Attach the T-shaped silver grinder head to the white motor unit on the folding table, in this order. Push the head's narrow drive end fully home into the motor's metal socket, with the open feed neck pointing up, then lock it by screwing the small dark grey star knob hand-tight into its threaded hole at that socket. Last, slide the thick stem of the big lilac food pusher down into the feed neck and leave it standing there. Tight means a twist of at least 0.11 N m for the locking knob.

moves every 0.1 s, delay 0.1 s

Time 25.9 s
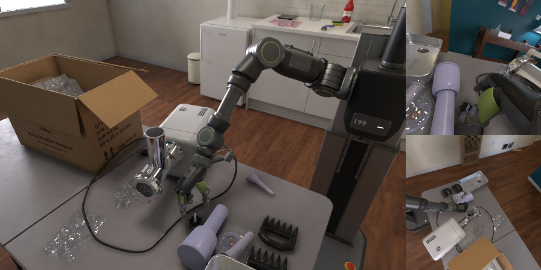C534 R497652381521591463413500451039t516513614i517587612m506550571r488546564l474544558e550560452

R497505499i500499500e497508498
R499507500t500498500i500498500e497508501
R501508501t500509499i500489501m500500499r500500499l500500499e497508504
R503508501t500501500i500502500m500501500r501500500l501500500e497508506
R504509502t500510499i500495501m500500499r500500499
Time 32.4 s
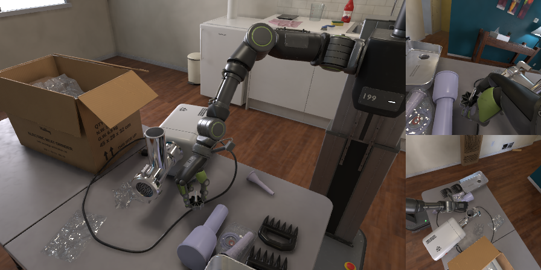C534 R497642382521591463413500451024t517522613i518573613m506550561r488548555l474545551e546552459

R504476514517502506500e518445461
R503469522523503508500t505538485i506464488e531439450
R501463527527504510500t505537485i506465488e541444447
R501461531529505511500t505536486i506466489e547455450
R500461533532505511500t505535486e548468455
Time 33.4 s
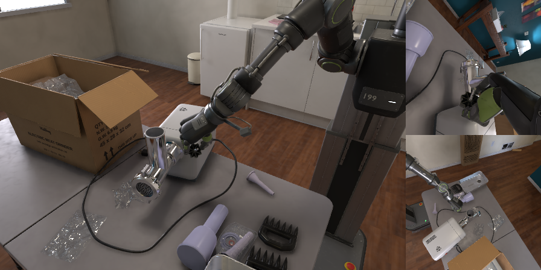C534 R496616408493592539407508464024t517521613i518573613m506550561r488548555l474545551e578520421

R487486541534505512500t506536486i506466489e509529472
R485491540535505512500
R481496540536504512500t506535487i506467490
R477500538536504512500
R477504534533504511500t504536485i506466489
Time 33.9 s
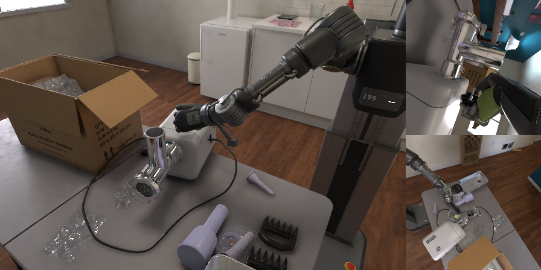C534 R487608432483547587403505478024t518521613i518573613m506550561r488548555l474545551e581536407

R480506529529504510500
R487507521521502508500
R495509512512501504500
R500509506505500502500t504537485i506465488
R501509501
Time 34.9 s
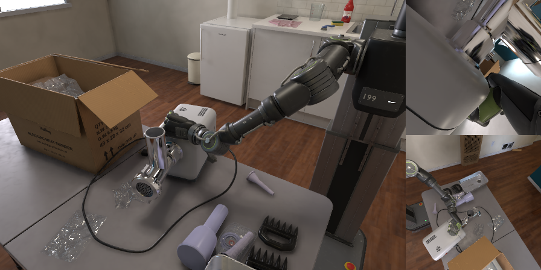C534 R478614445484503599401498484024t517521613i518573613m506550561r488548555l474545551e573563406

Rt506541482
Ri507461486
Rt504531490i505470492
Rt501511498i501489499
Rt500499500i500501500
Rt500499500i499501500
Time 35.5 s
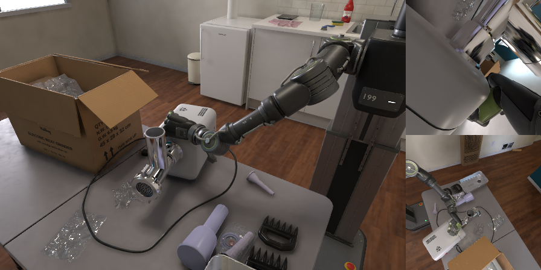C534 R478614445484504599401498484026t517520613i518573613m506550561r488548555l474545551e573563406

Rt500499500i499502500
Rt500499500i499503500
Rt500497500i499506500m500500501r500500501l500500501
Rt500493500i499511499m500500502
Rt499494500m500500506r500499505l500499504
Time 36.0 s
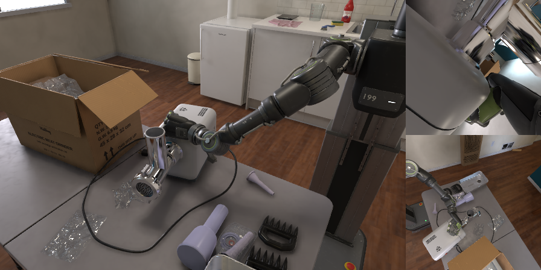C534 R478614445484504599401498484032t517517613i517578613m506550562r488548555l474545552e573563406

Rt500497500m500500504r500499503l500499503
Rm500498504r500499505
Rt500501500m500499503r500499504l500500501
Rm500499503r500499504l500500503
Rl500500503
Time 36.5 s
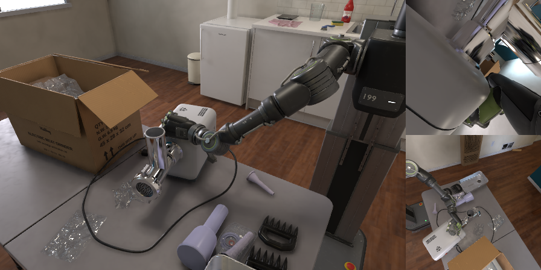C534 R478614445484504599401498484039t517513613i516586612m506549568r488546562l474544555e573563406

Rm500501501r500500501
Rm500501501
hold
Rm500501501
R501498500
R501495500
R502492500497500499500
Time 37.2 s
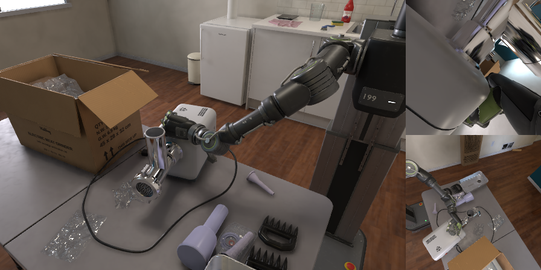C534 R478614445484504599401499484039t517513613i516586612m506550570r488546563l474544558e573563406

R502489500493500499500
R502488501483500497500
R501488502472500495500
R501488503462500494500
R501489505458500493500
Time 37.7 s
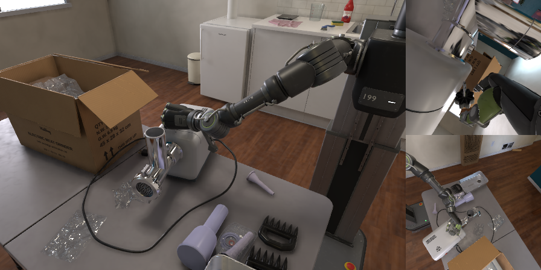C534 R478610446484526595401499484039t517513613i517586612m506550570r488546563l474544558e574551407

R501489506455500492500
R501491506455499492500
R501492506456499493500
R501493507458500493500
R501495505465500494500
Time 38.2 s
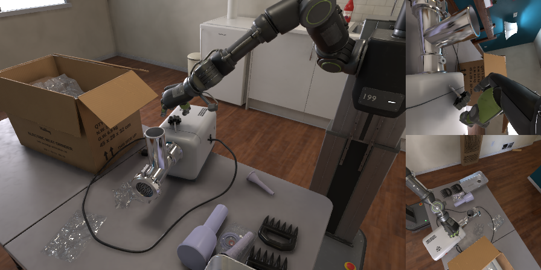C534 R478608447491585552401500483039t517513613i517586612m506550570r488546563l474544558e569521430

R501497503476500496500
R501498501484500498500
R501498501487500498500
R500499502487500498500e497506537
R500499503487500497500e497508532
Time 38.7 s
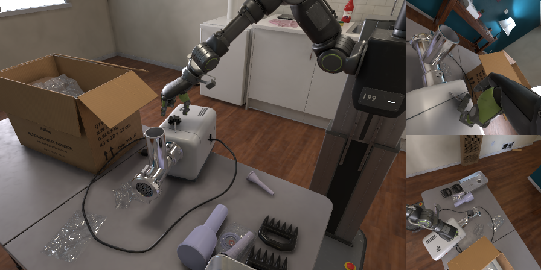C534 R478607447499600510402501483039t517513613i517586612m506550570r488546563l474544558e565515463

R501500503488500497500e498506520
R502500502488500497500e499504511
R501499501488500498500e499503504
R500499501487500499500e498504503
R500500502487499499500e497504503
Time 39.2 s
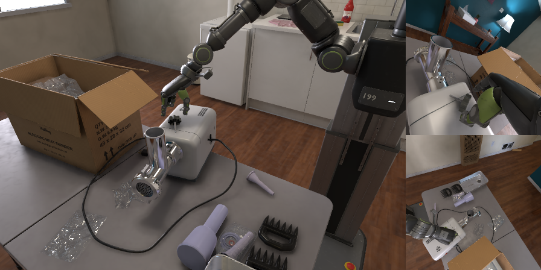C534 R478607448504599488402502482039t517513613i517586612m506550570r488546563l474544558e564518472

R501500502487499498500e496505504
R501500501487500498500e496506505
R501500501487500498500e495508506
R501500503479500496500
R500502504467500494500
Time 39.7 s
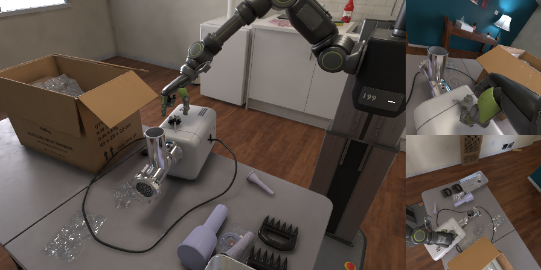C534 R478607448507594465402501481039t517513613i517586612m506550570r488546563l474544558e563520474

R500504505460500493500e481535517
R500503505461500494500e479539511
R500502503469500496500e484534507
R501501501479500497500e489527505
R502500500488500498500
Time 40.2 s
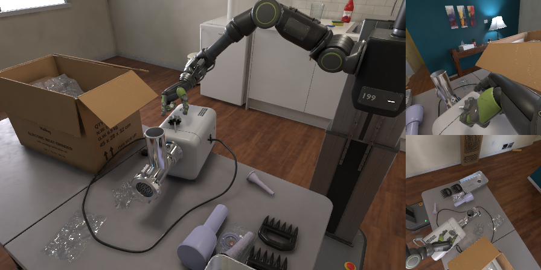C534 R478608449516557420402500481039t517513613i517586612m506550570r488546563l474544558e555535480

hold
hold
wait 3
R501500499
R501500498
hold
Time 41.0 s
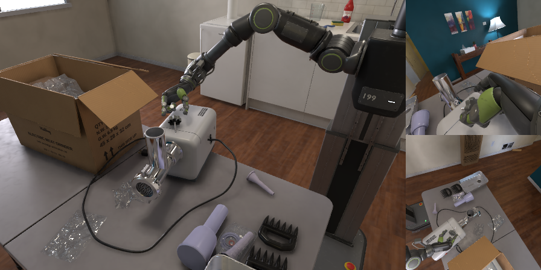C534 R478608449517551416402500481039t517513613i517586612m506550570r488546563l474544558e554539481

hold
R501499499
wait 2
Rt500499500i501502500m500500502
Rt500495500i502506499m499501514
Rt500490500i506510498m498513532
Rt500487500i505511497m499539540
Rt500489500i505510498m500545530
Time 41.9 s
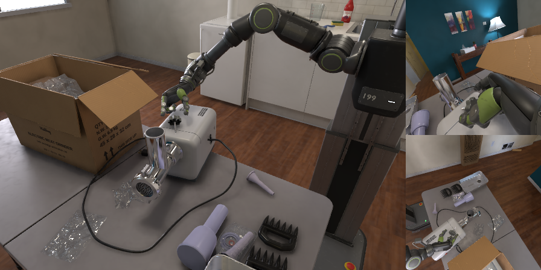C534 R478608449517551416402500481046t517509614i519590612m506551586r488546563l474544558e554539481

Ri504508498m502540512
Rm502521501
hold
Rt500501500i501499500m501502499
R501500499t500507500i501494502m500494499
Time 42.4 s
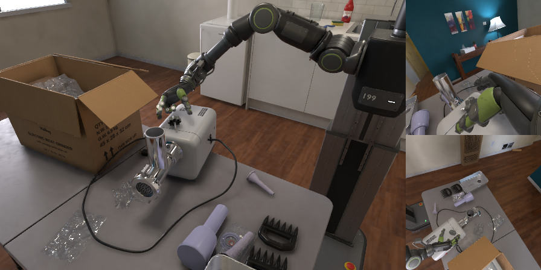C534 R478608449517552416402500481084t516498613i525600610m507601615r488546563l474544558e554539481

R500502499500499500500t500512500i500490503m500489500e496505496
R500504499m500489500e495506494
R500505499500499500500t500510500i500491502m500494500e495507495
R501505499t500503500i500496501m500496500e496507497
R501505499500499500500t500503500i500495501m500496500e496508498
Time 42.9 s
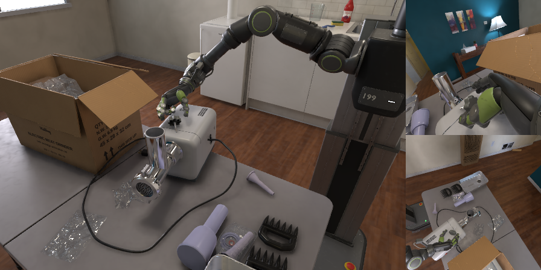C534 R478610449518551416402500479062t516511614i526589613m507590614r488546563l474544558e552540480

R501506498500499500500t500502500e495509497
R500506498500498500500t500503500e496510499
R500506499t500505500i500497501m500497500e497509500
R500505499t500499500i501500500m500499500
R501504499500499501500t499500500i500501500
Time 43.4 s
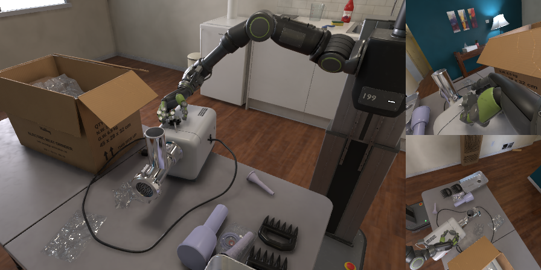C534 R478613448520551416403500477053t517515614i525584614m507585614r488546563l474544558e551544479

R501504499
hold
R501503498500500499500
Rl499500501
hold
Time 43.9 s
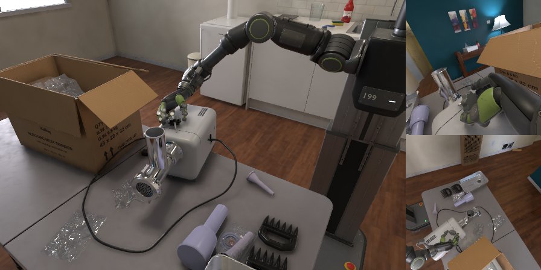C534 R477614448520552417403499476055t516514614i525585613m507585614r488546563l475544557e551545479

hold
Rt500504500i500496501m500496500
Rt500510500i500491501m500491500
Rt500512500i500489501m500488500
Rt500511500i500490500m500493500
Rt501501499i500501500m500499499
Rt502510497i499500500m500497499r500500499l500500499
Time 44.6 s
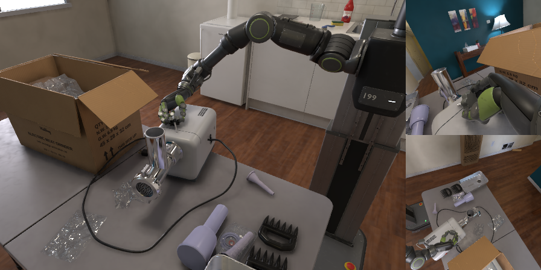C534 R477614448520552417403499476039t515521614i526576614m507576615r488546563l474544558e551545479

Rt503519495i499497500m500493498r500500498l500500498
Rt502522494i499491500m500490498
Rt502520495r500500498l500500498
R503502499i500490500m499489498r500500498l500500498
Rr500500498
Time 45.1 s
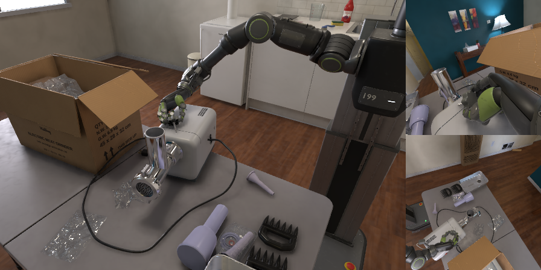C534 R477614448520552417403499476038t516523613i525577614m507577614r488546561l475544556e551545479

Rr500500498l500500498
hold
Rt502521494r500500498l500500498
R504501499
R505499499
R506495497501501499500r500500498l499500498
R507490494503502499500
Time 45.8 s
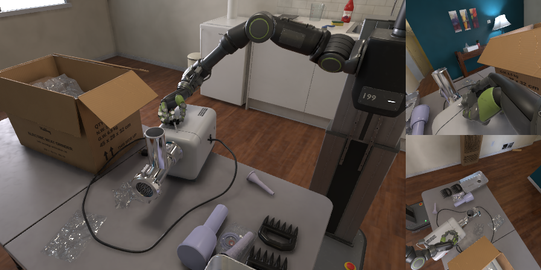C534 R478614448520552417403499476037t515523613i526576614m506576614r488546558l475544553e551545479

R505486489509504499500t503520495i499492500
R501485484516507499500t503515497i499495500m500493498r500501499l500501499
R499487481522508499500t503518496i499494500m500492498
R498488480525509499500t503520495i499492500m500491498
R498488479526509499500t502521494m500490497r500501499
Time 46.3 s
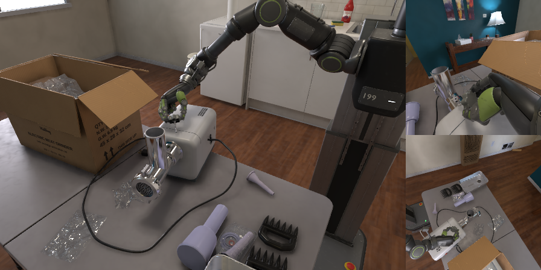C534 R478609442514571431401506486038t516523613i525577614m506576614r488547556l474545551e554530469

R497488478526509500500
R497489478526509500500e518488436
R497492477526509499500m500490498
R498495477526510499500
R498496476526510499500
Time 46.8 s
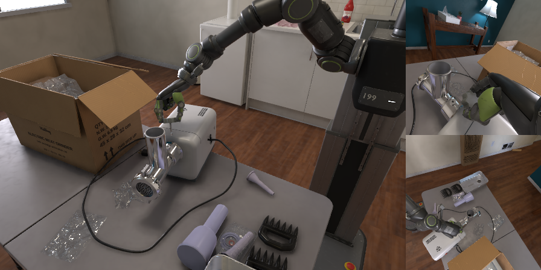C534 R476605433506594467401508506037t516523613i525577614m507577614r488548555l474545551e564520441

R499498477526509500500
R500499476525509499500
R500502479521508500500
R500504485516506500500
R500507493509504500500
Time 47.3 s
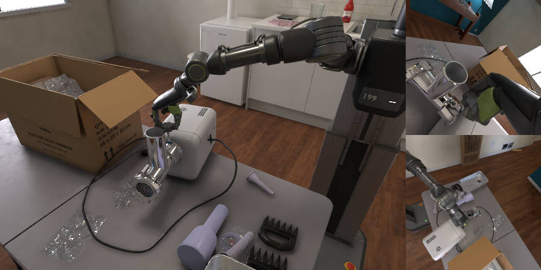C534 R476605422504600507403503523037t515523613i525577614m507577614r488548555l474545551e574538411

R501508498504502500500
R501507500t502519495
R502505500t502514497i500494500m500492498
hold
hold
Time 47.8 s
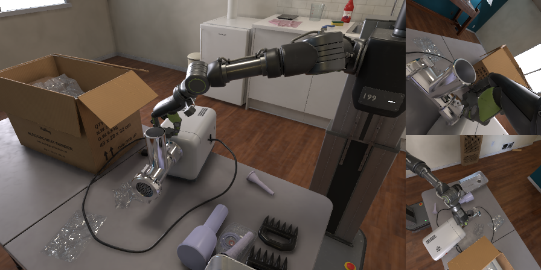C534 R475609421505599513403501526038t516523613i526577614m507577614r488548555l474545551e575545408

hold
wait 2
R501499502
hold
hold
R502498500
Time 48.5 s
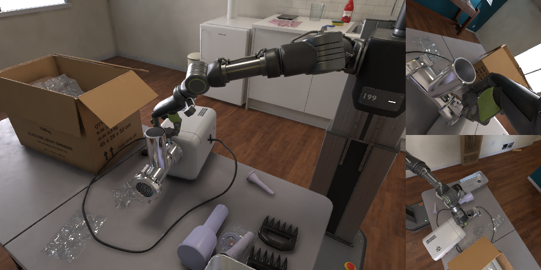C534 R475609422505599513403501526038t516523613i526577614m507576614r488548555l474545551e575545408

hold
hold
R501498500500500501500
R501498500500500502500
R501498500501500504500
R501498499502500505500
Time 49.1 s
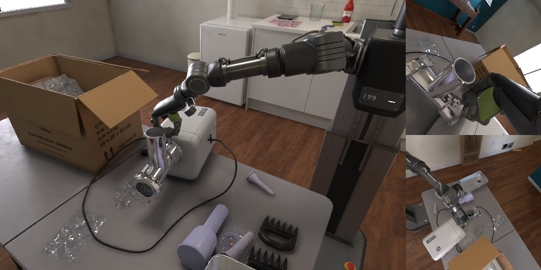C534 R475609422504599513403500526038t516523613i526577614m507576614r488548555l474545551e575545407

R501499499502500506500
R501499499502500505500
hold
R501499500500500502500
R501500500500500501500
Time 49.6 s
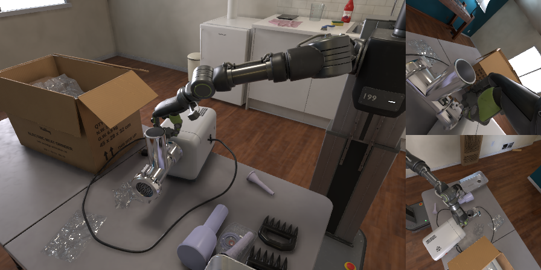C534 R475609421496599515404492526038t516523613i526577614m507576614r488548555l474545551e578547405

hold
hold
hold
hold
R502500501
R502501501
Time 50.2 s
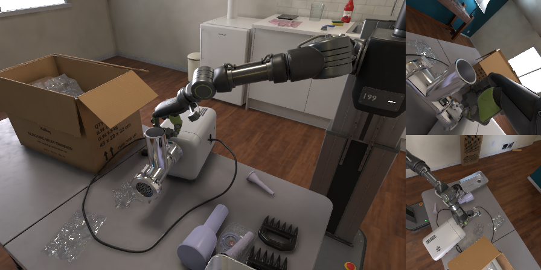C534 R475609421495599516404492526038t516523613i526577614m507576614r488548555l474545551e578547405

R501502500
R501503500
R501503500
R502502501
hold
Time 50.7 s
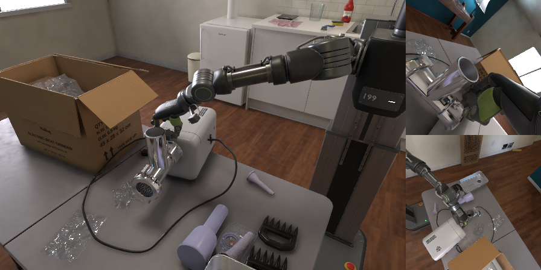C534 R475611421496599516404492526038t516523613i526577614m507576614r488548555l474545551e578548405

hold
R501499500
hold
R501499500
hold
R501499500
R502501500
R502503500
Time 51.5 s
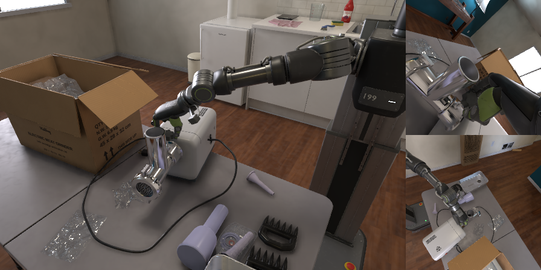C534 R475611421495599516404492526038t516523613i526577614m507576614r488548555l474545551e578548405

R502505500
R501505500
R501506500
R501505500
R502504500
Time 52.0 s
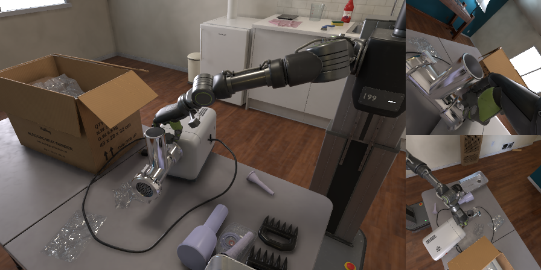C534 R475614421495599515404492526038t516523613i526577614m507576614r488548555l474545551e577549405

R502502501
hold
Rt503515497i499492500m500490498
Rt504517496i498491500m500489498
Rt504519495i498490499m499488497
Rt503515497i499493500m499491498
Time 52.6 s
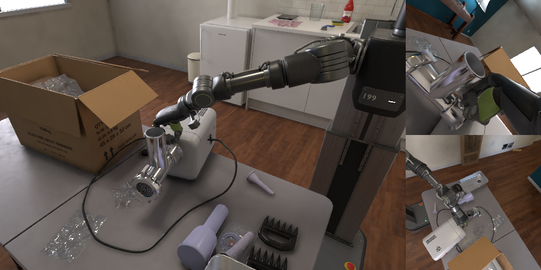C534 R475615422496599515404492526038t516523613i525577614m507577615r488548555l474545551e577549405

Rt501505499i500498500m500497499
Rt500499500i501501500m501501500
Rt500499500i501502500m501502500
Rt500498500i500502500m500502500
Rt500498500i500502500m500502500
Rt500494500i500505500m500505500r500500501l500500501
R501499500t500493500i500508499m500507500r500498503l500498502
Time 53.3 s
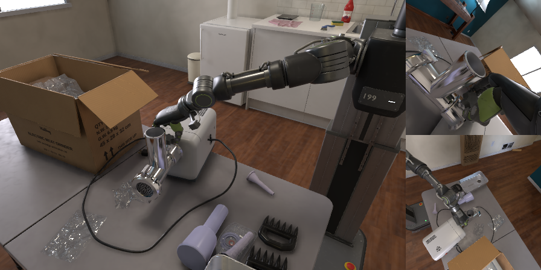C534 R475615421496599515404492526043t516521613i526580614m507580615r488548555l474545551e577550405

Ri500506499r500499505l500499504
Ri500503500m500503500r500499503
Rr500500502l500500502
Rr500500504l500500504
hold
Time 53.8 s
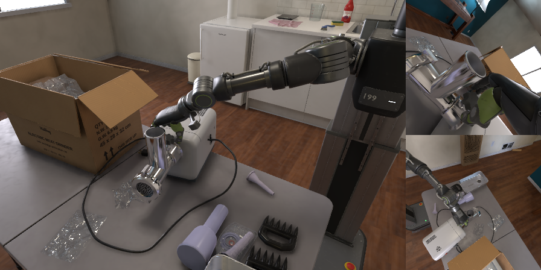C534 R475615421496599516404492526055t516515613i526585613m507587615r488546560l474544555e577550405

hold
R501498501495500500500l500500501e498496502
R501498502490501501500e495487506
R501499504483501502500
R502499505479502503500
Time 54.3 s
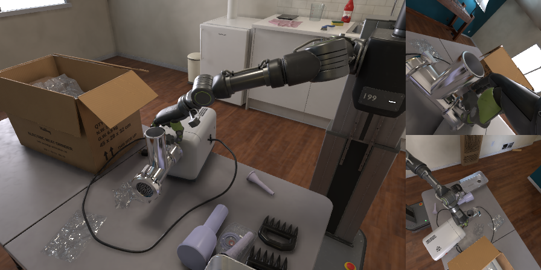C534 R475615421495599509404493526056t516514613i526586613m507587615r488546563l474544558e576548406

R501499506476502504500
R501499505476502504500e476453552
R502500503481502503500e477461557
R502500502488501501500
R498499501494500501500
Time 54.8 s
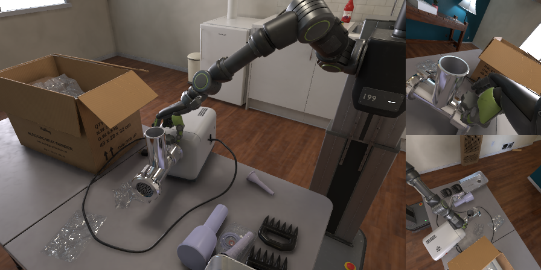C534 R475616423490596473405499531056t516514613i526586613m507587615r488546563l474544558e567527426

R493499500
R492499497499500500500
R494500493
R494499492t501501500
R496499493t502502500
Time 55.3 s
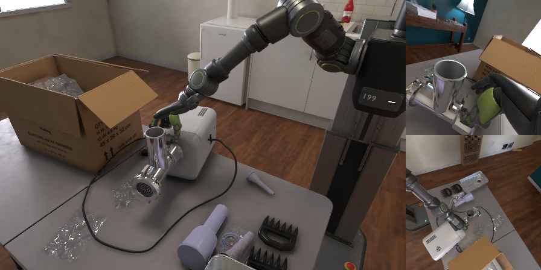C534 R472616421489594467405500532058t515512613i526586613m507587615r488546563l474544558e564527430

R509497492t502503500
R522495492
R522495498
R513498506e500488515
R507505515t499500500e500501498
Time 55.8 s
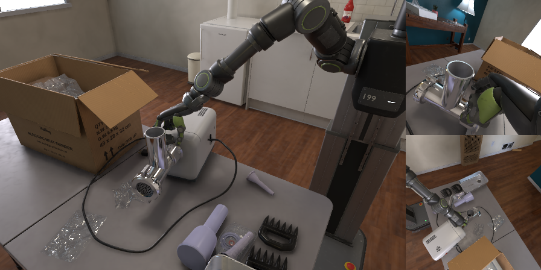C534 R476614418489594467405500532057t517514613i526586613m508589615r488546563l474544558e566523430

R507507518m499495499e503507485
R508506516
R508502512
R508501509i499496500m500500501
R509501508i498495501m500501501
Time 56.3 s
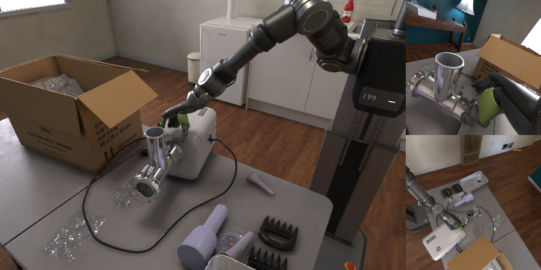C534 R479616425489594467405500532057t516514613i527589613m507586614r488546563l474544558e568524427

R509500506
R506498504i499496501
R487497504i500496500
R469496504e478506525
R472496501i501500500e483507518
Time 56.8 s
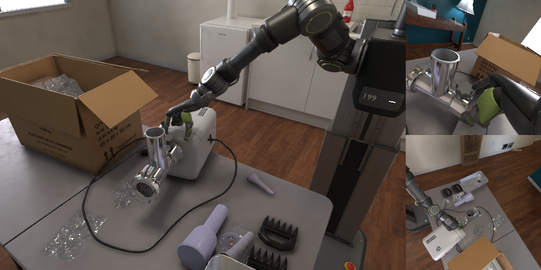C534 R480617428489594467405500532055t516514613i525584613m507587615r488546563l474544558e568525427

R489498495i501504499e495504503
R502497489
R504497487
R501499488t502501501
R499500490t503501501
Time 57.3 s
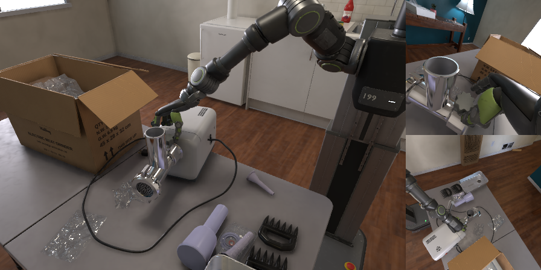C534 R473616425489594467405500532055t514513613i525582614m507587615r488546563l474544558e564526430

R497500491
R496499491
R494498491t502503500
R496499492
R509497492t502504499
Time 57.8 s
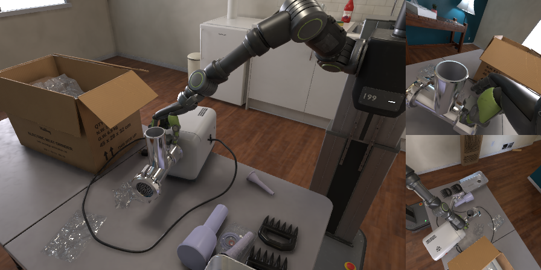C534 R471616421489594467405500532057t516512614i525582614m507587615r488546563l474544558e565529426

R522495493t501504499
R522495498t500501500e510483505
R513498506t499499500e504493502
R507504514t498498500e500501499
R508508519i500504500m500495499
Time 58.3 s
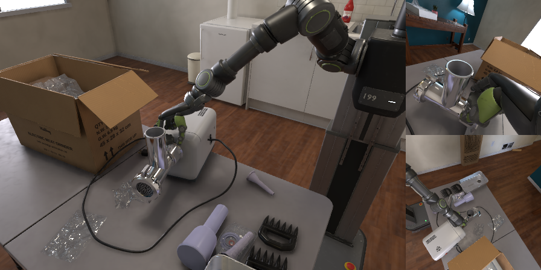C534 R477615419489594467405500532056t518515613i526583614m507590615r488546563l474544558e568525426

R509507518
R509504514
R508501509
R508500507i499496500m500501500
R509499506
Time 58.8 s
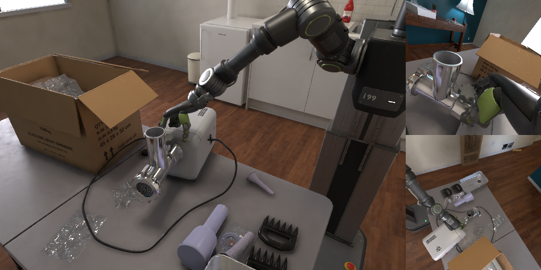C534 R480617426489594467405500532058t516514613i526589613m507586614r488546563l474544558e569526424

R506499505i499496500
R487497504i499497501
R468496504i500496501
R472496500i500499500
R489497495i501501500
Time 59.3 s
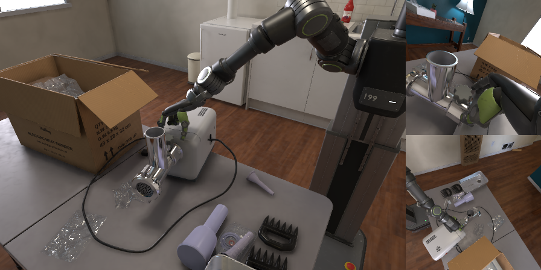C534 R476616428489594467405500532056t516514613i525585613m507587614r488546563l474544558e565526428

R502497490
R504497487
R501499488t502501500
R498500490
R497500491t503502500
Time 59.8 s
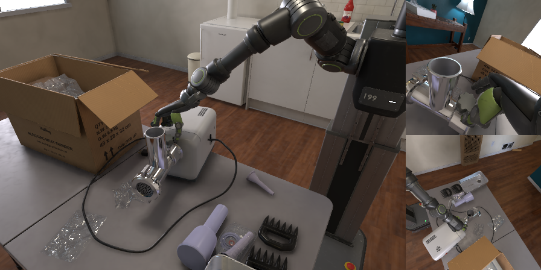C534 R473616424489594467405500531058t515513613i526586613m507587614r488546563l474544558e565527428

R497499491t502503501
R498499494t502503501
R499499498t502503500
Rt501504500
hold
